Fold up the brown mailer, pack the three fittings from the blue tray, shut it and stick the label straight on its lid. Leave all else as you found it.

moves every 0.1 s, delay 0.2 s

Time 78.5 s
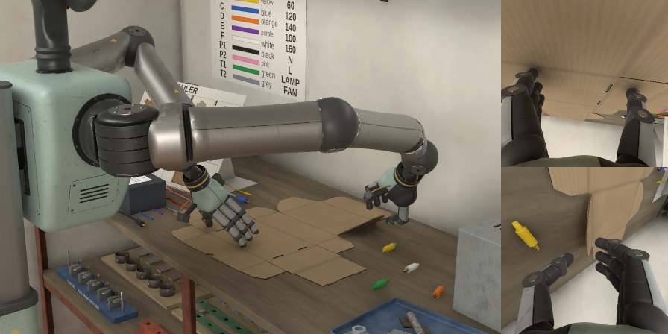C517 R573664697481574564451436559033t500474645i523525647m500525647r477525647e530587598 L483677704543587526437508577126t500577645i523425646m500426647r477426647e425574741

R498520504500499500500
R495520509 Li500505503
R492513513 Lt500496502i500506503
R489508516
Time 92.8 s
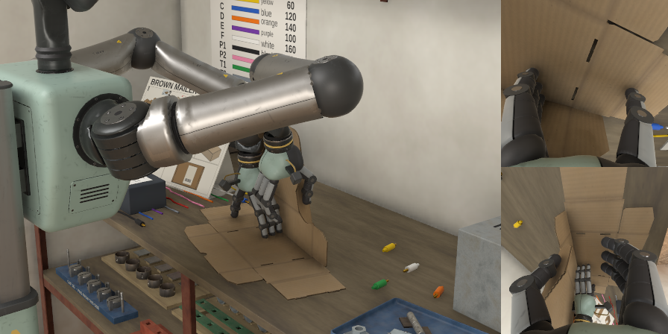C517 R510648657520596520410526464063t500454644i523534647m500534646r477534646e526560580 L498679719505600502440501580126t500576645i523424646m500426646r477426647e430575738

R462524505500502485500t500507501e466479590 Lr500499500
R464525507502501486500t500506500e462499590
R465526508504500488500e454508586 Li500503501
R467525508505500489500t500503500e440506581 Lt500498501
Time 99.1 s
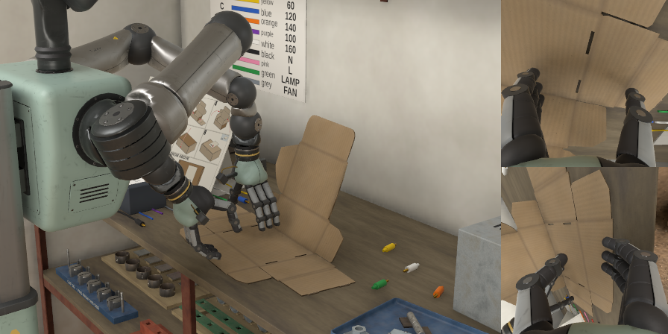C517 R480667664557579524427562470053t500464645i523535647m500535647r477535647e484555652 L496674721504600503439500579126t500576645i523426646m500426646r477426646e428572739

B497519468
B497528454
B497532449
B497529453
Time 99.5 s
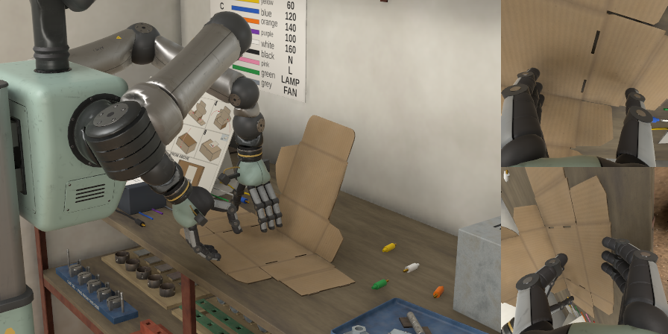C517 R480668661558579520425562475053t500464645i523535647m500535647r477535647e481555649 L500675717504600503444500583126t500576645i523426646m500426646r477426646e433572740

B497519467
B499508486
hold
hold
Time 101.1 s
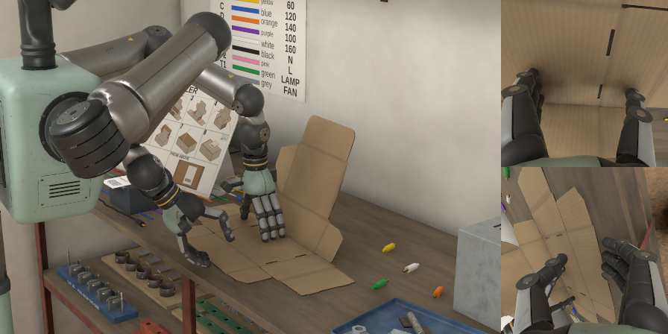C517 R476672660561579513423562483053t500464645i523535647m500535647r477535647e473557651 L501679713505600502454501589126t500576645i523424646m500425646r477426646e438574744

hold
Li500503502
Lt500499500i500504502
R500500499 Lm500502501
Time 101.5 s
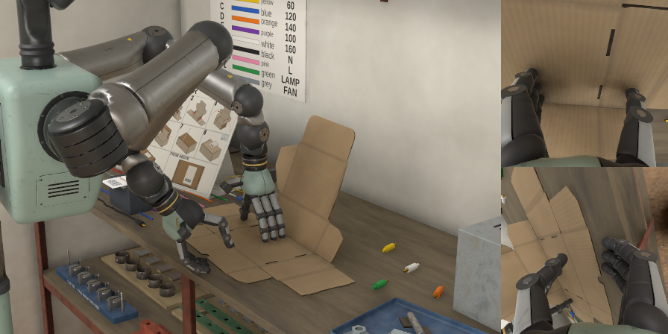C517 R476675660560579513423562483053t500464645i523535646m500535647r477534647e475560651 L501679713505600501454501589126t500576645i523424646m500425646r477426646e438574744

hold
R500502499 Lt500498501
R500503500 Li500505503
R501503500 L498508500502500501500m500502501
Rr500502500 Li500506503
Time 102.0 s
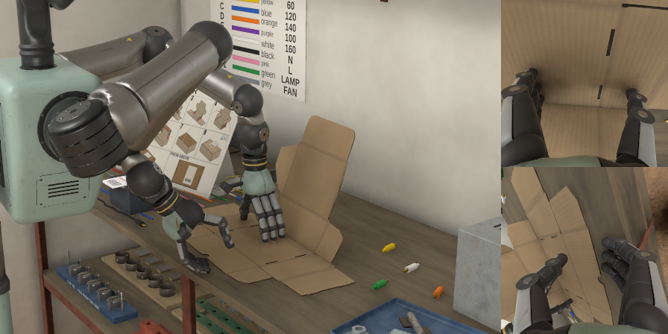C517 R476675660560579513423562483052t500464645i523533646m500533646r477533647e475561652 L501679713505600501454502589126t500577644i523424646m500425647r477426646e438575744

Lt500498501i500506502m500503501
Rm500502501
Ri500503501m500503501r500503501 Li500507502
R506503501
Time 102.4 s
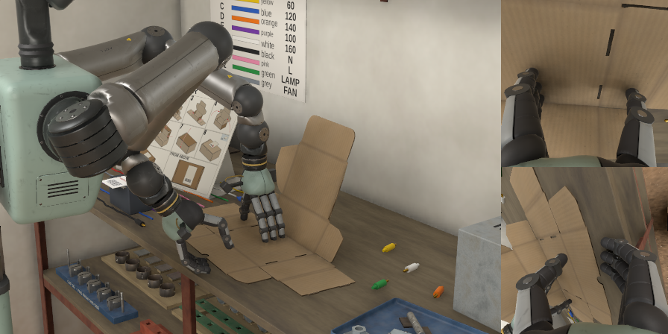C517 R475675660560579513423561483051t500464645i523533646m500533646r477533646e475561651 L501679713505600501454502589126t500576645i523424646m500425647r477426646e438575744

R511504503m500504501r500504501 Lt500497501
R514504505i500504501
R513505505 Li500508503
R510505504i500505501m500505501r500505501
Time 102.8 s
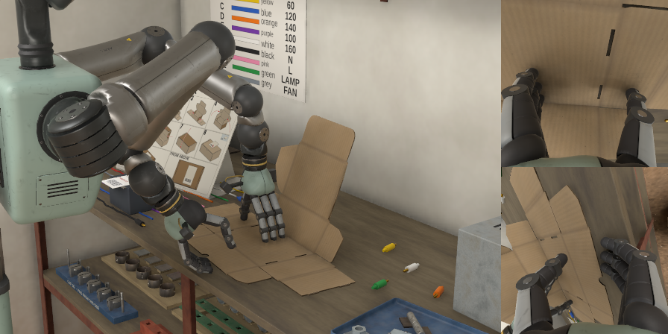C517 R478675661560579513423561483051t500464645i523533646m500532646r477533646e478560649 L501679713505600501454502589126t500576644i523424646m500426647r477426646e438575744

R510506505 Lt500497502i500509503m500503501
R510506505m500505501
R510506505i500504501 Lt500496502
L498509500
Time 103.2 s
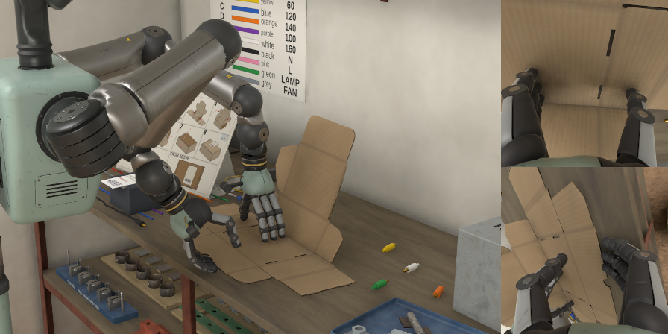C517 R479675662558580513422560482052t500464645i523534646m500534647r477536645e481559646 L501679713506600501454502589126t500577644i523425646m500426647r477426646e438575744

R509506505r500500502
Rr500499503 Li500509504
Rm500503500r500498503
R508504505501502497500r500497503 Lt500495502i500510504
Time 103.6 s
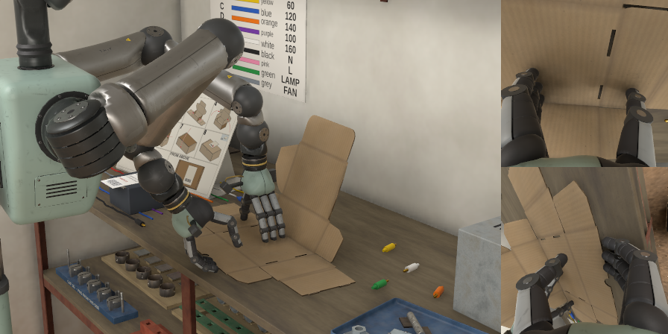C517 R480675662558581514421559481054t500464645i523535647m500535647r477538645e481559645 L501679713506600501454502589126t500577645i523425646m500426647r477426646e438575744

R509503505m500502500r500496503
R508502505501502498500i500501500m500499500r500495503
R508501505501502499500m500498500r500493503
R508500504500502499500i500498499r500492502 Li500511504
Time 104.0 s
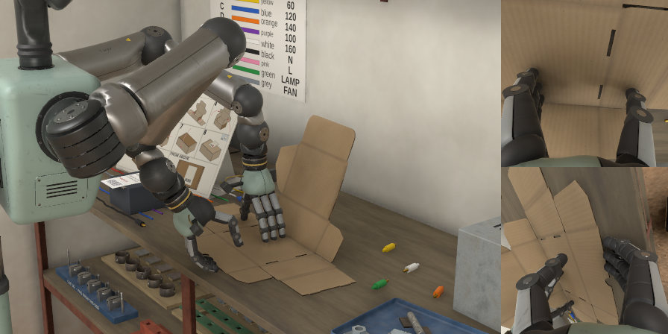C517 R481674662557581514421558481055t500464645i523537647m500537647r477540646e483558643 L501679713506600501454502589126t500576645i523425646m500426647r477426646e438575744

R507500504500502499500m500498499r500489501
R507500504500503500500r500487500 Lt500494502m500502500
R507499504501503500500i500499500m500499500r500485500
R507497504501502501500r500483499
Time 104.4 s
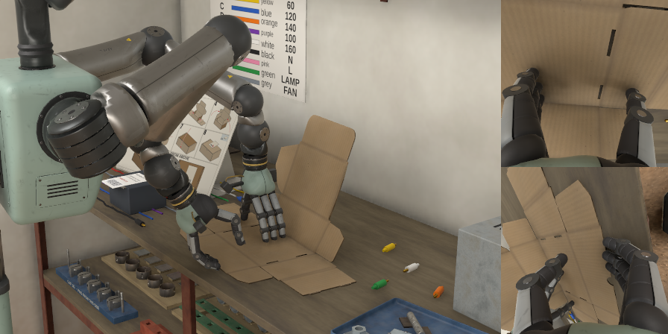C517 R482673662554583513419556480053t500464645i523535646m500535646r477543648e485556640 L501679714505600501454502589126t500577645i523425646m500426647r477426646e438575744

R507496504501502502500r500480498 Lm500502501
R506495504500502502500r500478497 Li500512504
R506495504500501502500r500476496
R507495505500501504500r500475495
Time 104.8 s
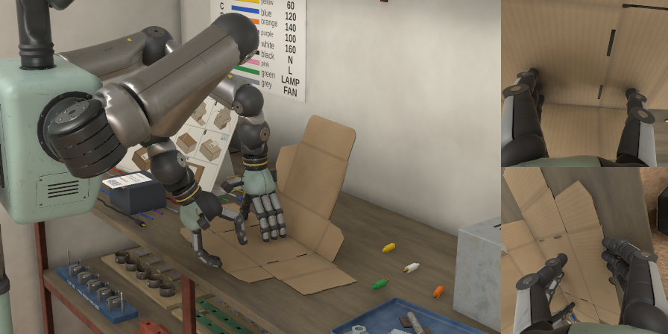C517 R483673663550586511416551480053t500464645i523535647m500535647r477544649e489554635 L502679714505600501453502588126t500576644i523425646m500427646r477426646e438575744

R508495505500502505500r500474495 Lt500493503i500512504m500501501
R509494505500502505500r500474495
R505494502499501507500r500502500 Li500512504
R505492502499501509500r500513502
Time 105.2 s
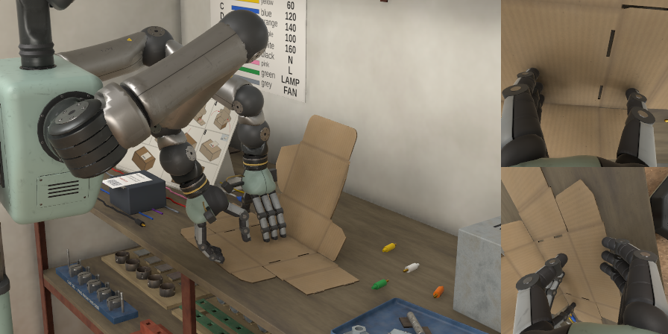C517 R485671664544589509413545480053t500464645i523535647m500534647r477522645e493552627 L502679714506600501453502588126t500576644i523425646m500427647r477426646e438575744

R507492503499500510500r500515503 Lt500493503i500513504
R509493503498500511500
R510494503497500512500
R511494504497500513500 Lm500500499
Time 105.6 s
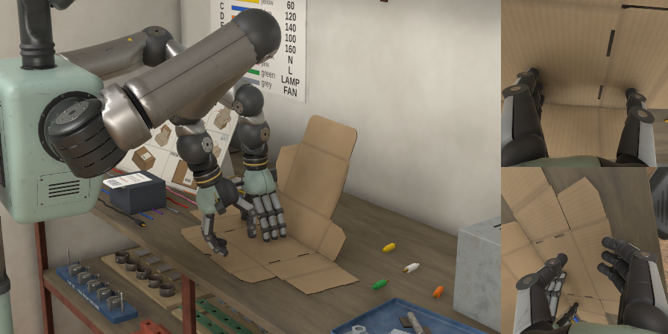C517 R488668665531595507408532479053t500464645i523535647m500534647r477532646e499551615 L502679714506600501453502588126t500576645i523425646m500427647r477426646e438575744

R511494505497500514500e508502481 Lm500499500
R512495506497500514500 Lt500492503
R513496506497500513500
R513497505497500513500 Li500513505
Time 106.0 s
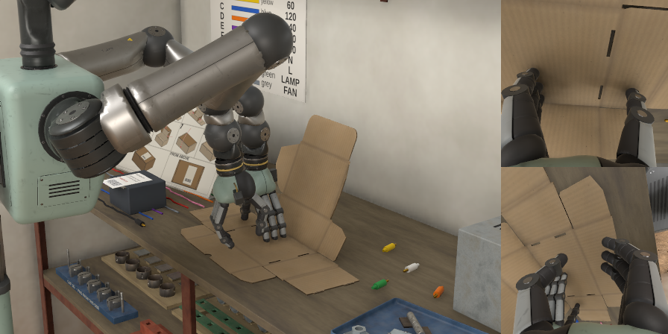C517 R492665667512599503403512478053t500464645i523535647m500534647r477534647e502552606 L502679714506600501453502588126t500576645i523426646m500426647r477426646e438574744

R512498505497500512500
R507499504498500508500 Li500514505
hold
R500499500 Lt500492503m500501499
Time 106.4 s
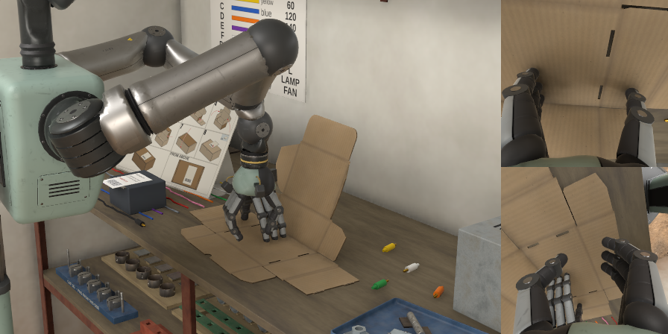C517 R497664670493600499403493478053t500464645i523535647m500534647r477534647e504555605 L502679714506600501453502588126t500576645i523425646m500426647r477426646e438574744

hold
hold
Li500515504
R500500500
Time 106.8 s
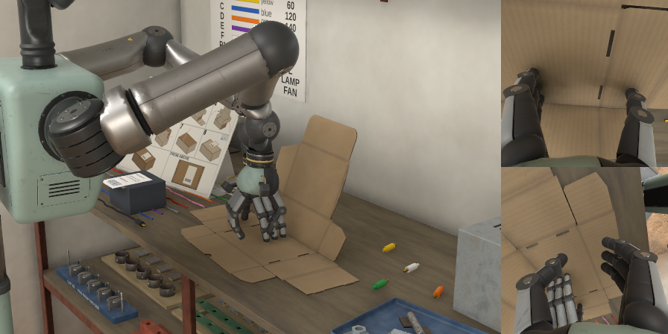C517 R497664670492600498403492478053t500464645i523535647m500534647r477534647e504555605 L502679714506600501453502588126t500576645i523425647m500426646r477426646e438574744

hold
Lt500492504i500515505m500500501
R500500500
Lm500500501
hold
R493500496501500495500
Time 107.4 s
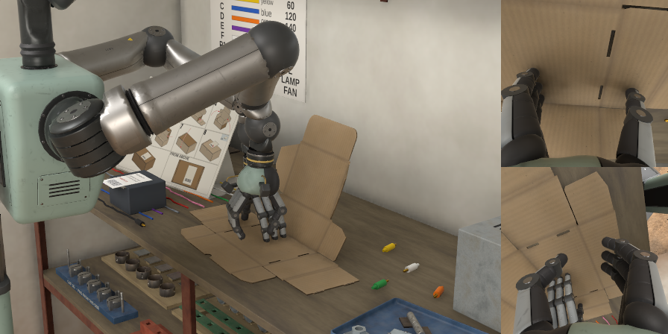C517 R498664670492600498403492478053t500464645i523535647m500534647r477534647e504555605 L502678714505600501453502588126t500576645i523426646m500426646r477426646e438574744

R481499490503500485500 Lt500492503i500515505
R472497485505500478500
R469496483506499475500e484481519
R470498485506499476500e478483535 Lt500492502
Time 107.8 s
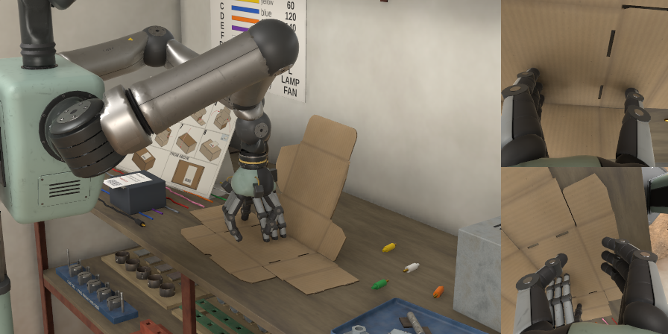C517 R493664667507600501403507478053t500464645i523535647m500534647r477534647e502551606 L502678714505600501453501588126t500576645i523426646m500426647r477426646e438574744

R472500486506499477500e471488550
R478504488505499479500e466497559
R484509492504500483500e464507560
R490514496503500487500
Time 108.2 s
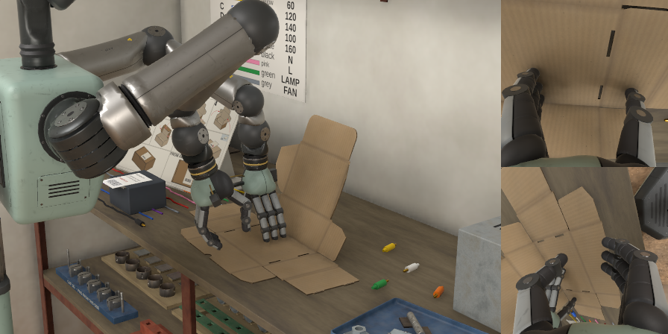C517 R481663661541591510412542479053t500464645i523535647m500534647r477534647e490546626 L502679714506600501453502588126t500575645i523426646m500426647r477426646e438575744

R496517498503500489500 Li500516505
R499516499502500492500
R500514500501500496500
R500511499501500498500
